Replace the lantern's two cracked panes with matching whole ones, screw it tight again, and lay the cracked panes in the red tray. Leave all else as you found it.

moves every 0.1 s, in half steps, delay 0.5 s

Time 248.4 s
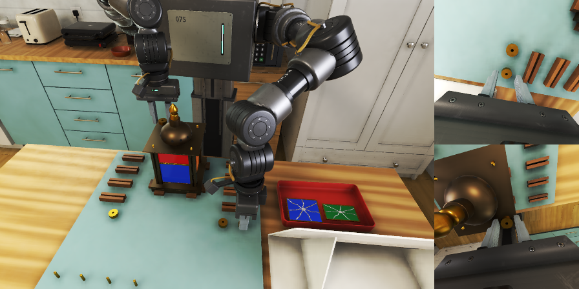C539 R461607413500600500400500508023e413500431 L519642352500600500510500600036e560544388

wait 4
R500500500500546500500 L500510500
R500500500500592500500 L500518500
R500500500500612500500e493510493 L500524500
R501500501500614500500 L500522500500500500464
R501500501500614500500 L500514500
R501500501500614500500e493510493
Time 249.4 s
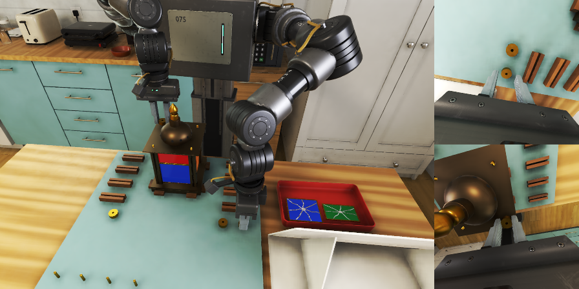C539 R461607413500600500404500529022e413501430 L519644352500600500510500600036e560544388

R501500501500614500500
R503500500500614500500
R501500499500616500500e494512495
R501500499500614500500
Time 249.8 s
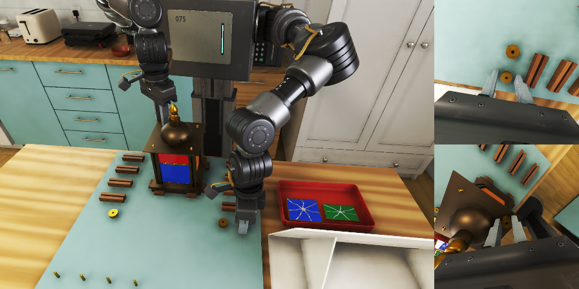C539 R461607413500600500456500590022e411503429 L519647352500600500510500600024e560547388

R501500499500614500500
R501500499500614500500e496510496
R501500499500616500500
R501500499500614500500
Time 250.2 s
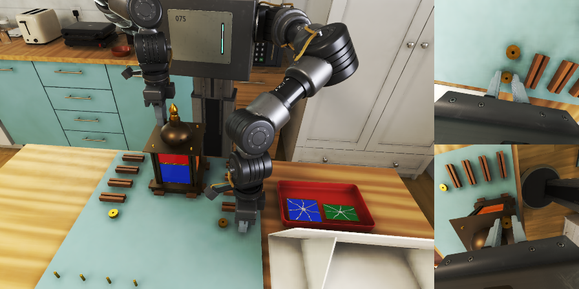C539 R461607413500600500536500593022e409506428 L519647352500600500510500600024e559547388

R501500499500612500500e497510494
R500500497499612501500
R500500497499614501500
R500500497500616500500
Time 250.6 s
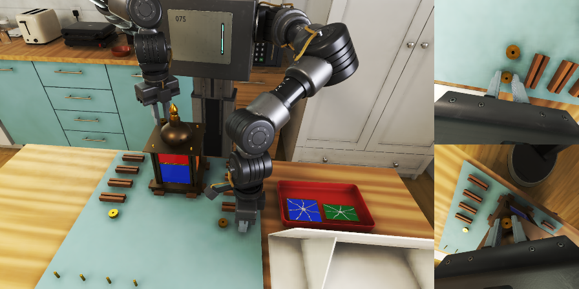C539 R461607413500600500593500537022e408508427 L519647352500600500510500600024e560547388

R500500497500614500500e497508497
R500500497500614500500
R499500499499614501500
R499500499500614500500
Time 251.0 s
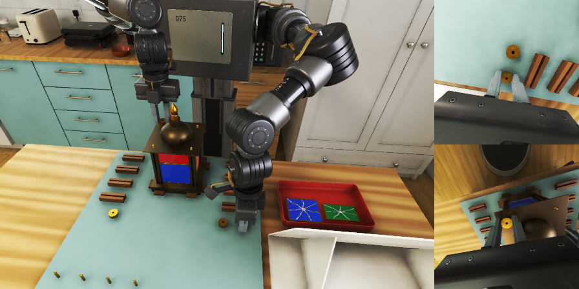C539 R461607413500600500594500467022e407511425 L519647352500600500510500600024e559547388

R499500499500614500500e498508496
R499500499500614500500
R499500499500614500500
R499500499500614500500
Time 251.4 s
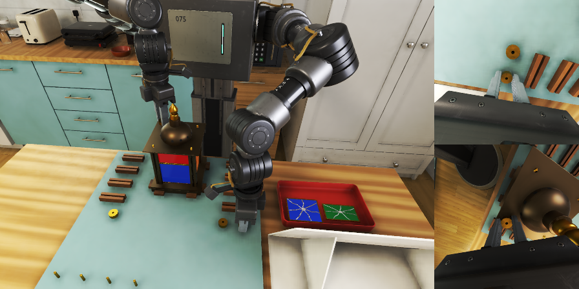C539 R462607413500600500530500405022e406513424 L519647352500600500510500600024e560547388

R499500499500612500500e499508499
R499500501500604500514
R499500501500570500510
hold
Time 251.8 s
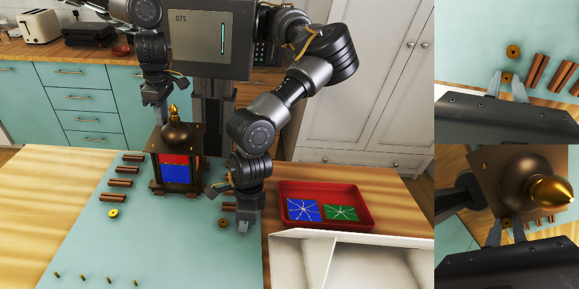C539 R462607413500600500459500409022e405515423 L519647352500600500510500600024e559547388

R500500500500504500500
hold
hold
R500500500500492500500
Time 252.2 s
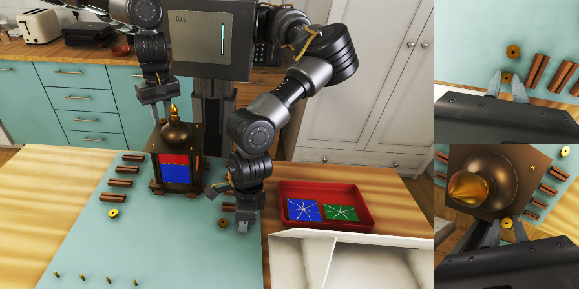C539 R461607413500600500409500458036e404517423 L519647352500600500510500600024e560547388

R500500500500454500500
R500500500500412500500e504488504
R500500500500392500500
R499500501500386500500
R501500501500386500500
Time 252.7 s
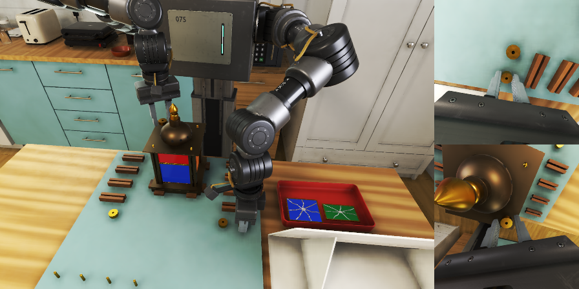C539 R461607413500600500410500457032e404517423 L519647352500600500510500600024e560547388

R500500500500386500500e506484505
R500500500500388500500
R500498500500386500500
R499500501500386500500
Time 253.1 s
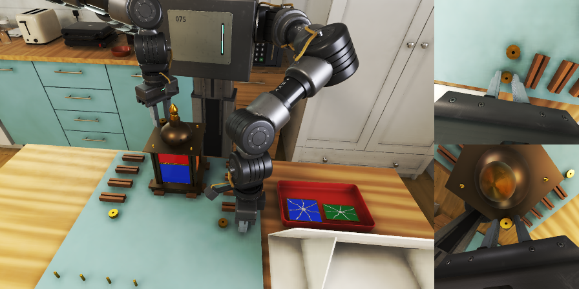C539 R461607413500600500460500408032e405515423 L519647352500600500510500600024e559547388

R500500500500388500500e507486507
R500500500500388500500
R500498500500386500500
R501498501499386499500
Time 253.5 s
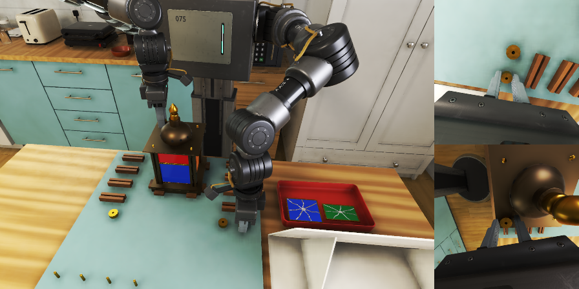C539 R461607413500600500541500409032e406513424 L519647352500600500510500600024e559547388

R500500500499386499500e506486505
R499500501500386500500
R499500501500388500500
R500500500500386500500
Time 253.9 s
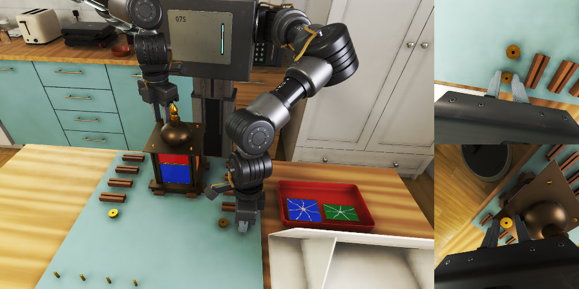C539 R461607413500600500590500457032e407511425 L519647352500600500510500600024e560547388

R500500500500386500500e509486508
R500498500500386500500
R501498501500386500500
R500500500500386500500
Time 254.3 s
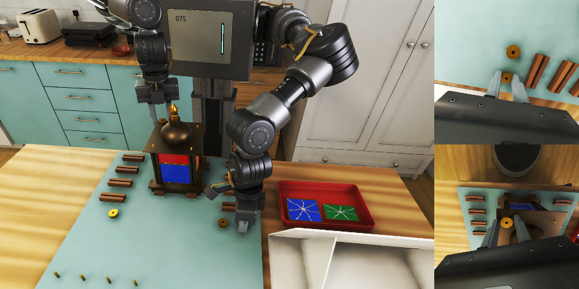C539 R461607413500600500593500538032e408508426 L519647352500600500510500600024e559547388

R500500500500388500500e507486507
R500500500500388500500
R499500501500386500500
R500500500500386500500e507488507
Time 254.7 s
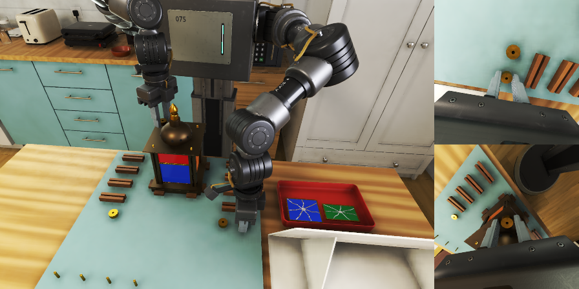C539 R461607413500600500525500597032e409506428 L519647352500600500510500600024e560547388

R500498500500386500500
R500500500500388500500
R500500500500394500500
R500500500500432500500e509490505
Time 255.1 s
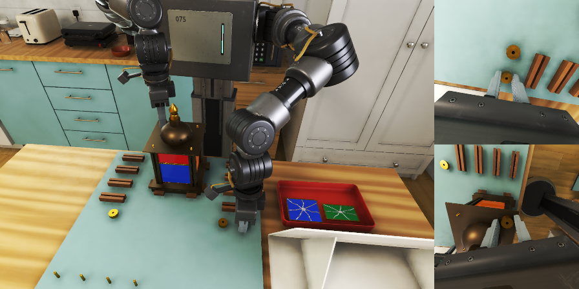C539 R461607413500600500456500590032e411504429 L519647352500600500510500600024e560547388

hold
hold
R500500503500500500483
hold
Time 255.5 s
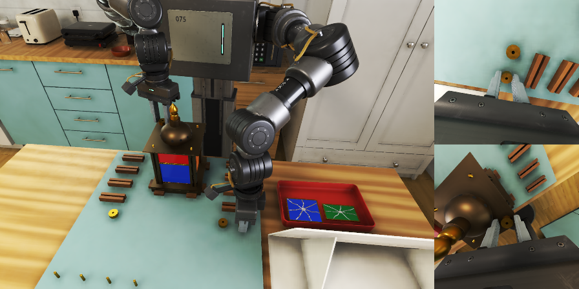C539 R461607413500600500402500520032e412502430 L519647352500600500510500600024e560547388

hold
hold
hold
hold
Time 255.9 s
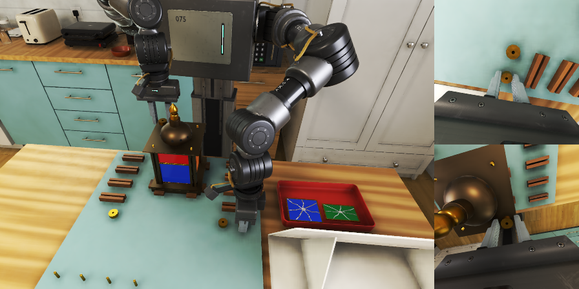C539 R461607413500600500400500509032e413500431 L519647352500600500510500600024e560547388

R500500500500546500490 L500482500
R500500500500592500500 L500462500
R500500500500614500500 L500436500
R500500500500614500500e493510493 L500418503
R500500500500614500500 L502404510
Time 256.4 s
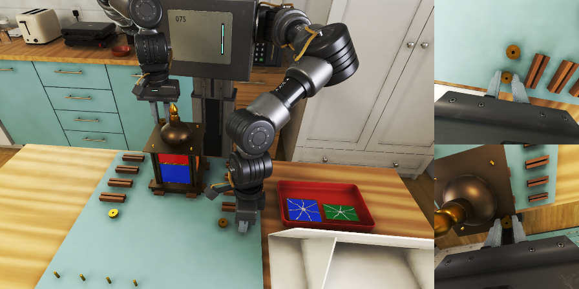C539 R461607413500600500400500509023e413500431 L519647352500600500510500600024e559547388

R500500500500612500500 L508406518500498500500
R500500500500612500500e493510496 L509420525500488500500
R500500500500614500500 L509436531501476499500e526456516
R500500500500616500500 L510448537503468500500e529464516
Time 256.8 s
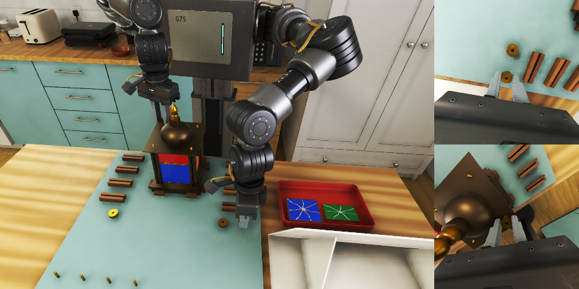C539 R461607413500600500432500573022e411503429 L519635352500600500510500599024e562539389

R500500500500614500500 L511454541501464501500e534470516
R500500500500614500500 L516458548500462500500
R500500500500614500500 L517460552501462499500e533468520
R500500500500614500500 L517462552503462500500e530460523
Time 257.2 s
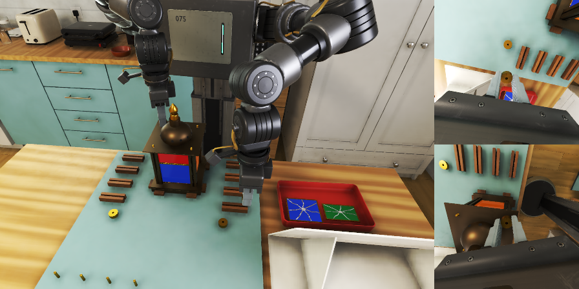C539 R461607413500600500495500600022e410505428 L520620356500600499504501600024e567528392

R500500500500614500500 L516462553503462500500e532464525
R500500500500612500500 L516462553500464500500e532466525
R500500500500614500500 L517462555500462500500e529460530
R500500500500614500500 L519462553503462500500e526460530
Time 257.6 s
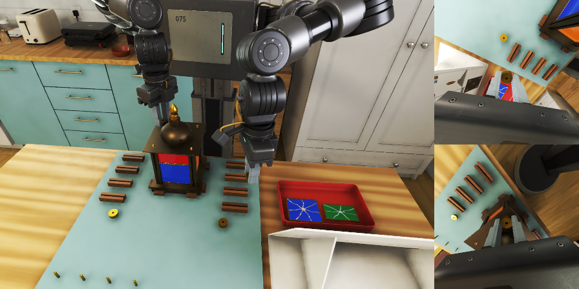C539 R461607413500600500570500571022e408508427 L523610365500600499478501598024e575522396

R500500500500614500500 L517464552503464500500
R500500500500614500500 L511468544500470500500
R500500500500612500500e497506497 L509476534500478500500
R500500500500612500500 L506486520501486499500
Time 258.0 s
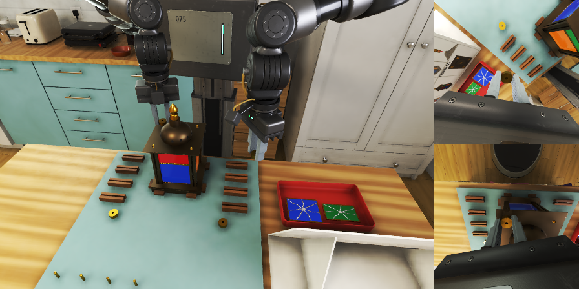C539 R461607413500600500599500486022e407510426 L527601378500600499449501586024e581513402

R500500500500612500500
R500500500500614500500
R500500500500614500500e498508496
R500500500500614500500
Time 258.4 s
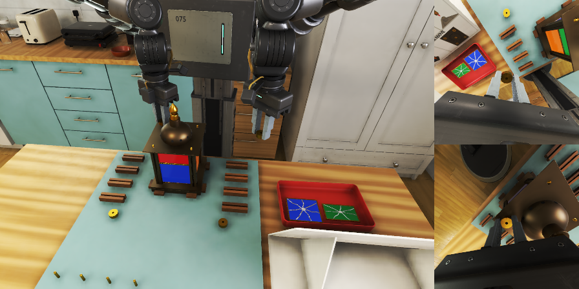C539 R461607413500600500565500424022e406513425 L530595386500600499433500574024e587509406

R500500500500614500500
R500500500500614500500
R500500500500606500514e499506499
R500500500500568500510
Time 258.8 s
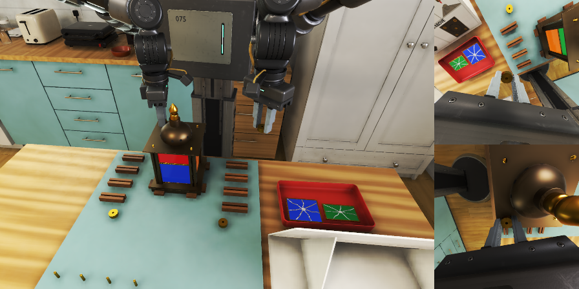C539 R461607413500600500480500402022e405515424 L530594388500600500430500571024e587508407

R500500500500526500500
hold
hold
hold
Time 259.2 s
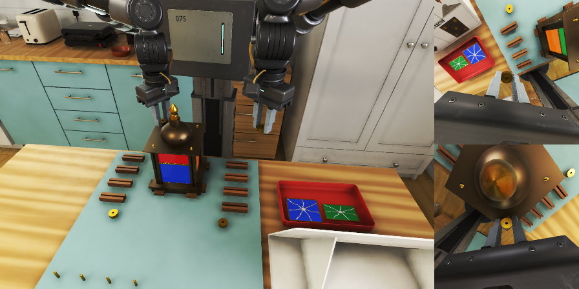C539 R461607413500600500415500447022e404517423 L530594388500600500430500571024e587508407

R500498500500492500500
R500498500500454500500
R500500500500412500500
R500500500500392500500
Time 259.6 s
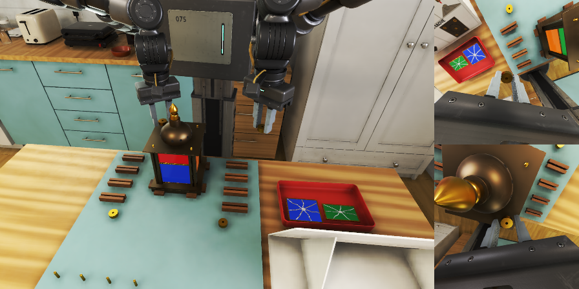C539 R461607413500600500410500457032e404517423 L530594388500600500430500571024e587508407

R500500500500388500500e506486505
R500500500500386500500
R500498503500386500500
R500498503500386500500e503486506
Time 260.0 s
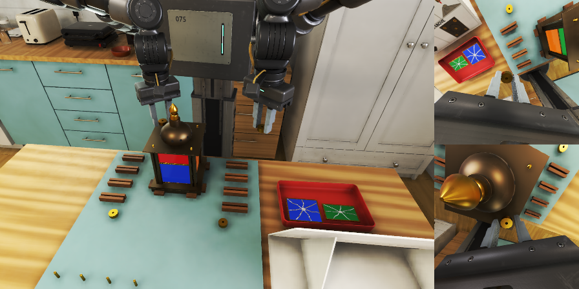C539 R461607413500600500428500431032e405517423 L530594388500600500430500571024e587508407

R500500500500388500500
R499500499500386500500
R500500500500386500500e506488505
R500500500500388500500
